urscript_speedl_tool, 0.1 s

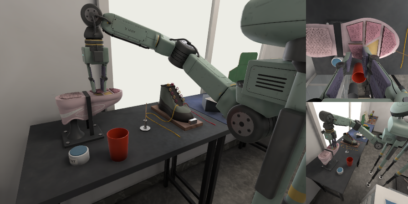R -209 168 619, 0 100 0, 85 0 52, 24. Base. Camera 383, 1 34 94, 100 -3 0

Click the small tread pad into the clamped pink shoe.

speedl(in_tool([-0.004, -0.003, 0.031, 0.00, 0.00, 0.00]), a=5)
rq_move(225)
set_base([0.000, 0.000, 0.00])
